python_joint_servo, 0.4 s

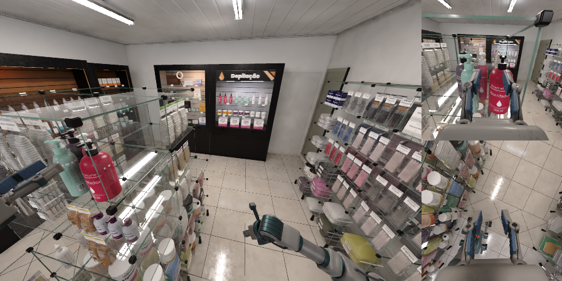R joints 68 50 -59 123 -118 91 50, 493 -186 1216, 46 10 -88, 23 -97 1, 40. L joints 98 97 -36 125 -98 50 35, 355 403 1687, 97 -17 17, -17 -99 0, 45. Torso joints 556. Base. Head 0 25. Camera 76 4 1892, 91 0 -42, 0 -100 0
right.servo_j([1.192, 0.876, -1.037, 2.139, -2.054, 1.593, 0.881])
right.gripper.move(0.040)
left.servo_j([1.708, 1.687, -0.623, 2.188, -1.716, 0.869, 0.604])
left.gripper.move(0.045)
torso.move(0.556)
base.move(0.000, 0.000, 0.000)
head.move(-0.001, 0.436)

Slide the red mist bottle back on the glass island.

right.servo_j([1.194, 0.873, -1.038, 2.143, -2.055, 1.596, 0.886])
left.servo_j([1.699, 1.546, -0.575, 2.250, -1.889, 1.002, 0.756])
head.move(0.000, 0.438)
